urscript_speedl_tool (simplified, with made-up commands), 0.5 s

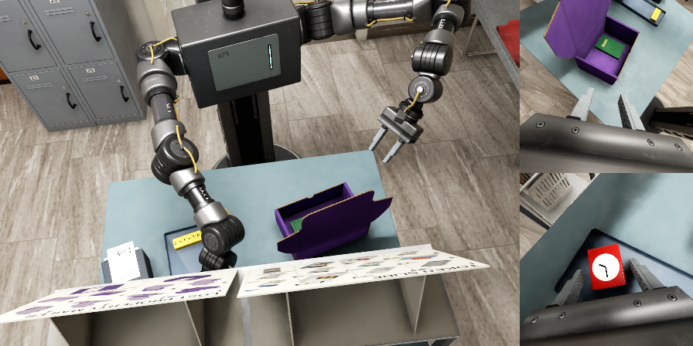R -265 1258 375, -33 81 -48, -82 -1 57, 81. L 247 1098 781, -51 77 -39, -61 -1 79, 45. Base. Camera 1279, -7 83 55, 100 8 0

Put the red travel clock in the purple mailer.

right: speedl(in_tool([0.001, 0.000, 0.002, 0.00, 0.00, 0.00]), a=5)
right: rq_move(138)
left: speedl(in_tool([0.000, 0.000, 0.000, 0.00, 0.00, 0.00]), a=5)
left: rq_move(151)
set_base([0.000, 0.000, 0.000])
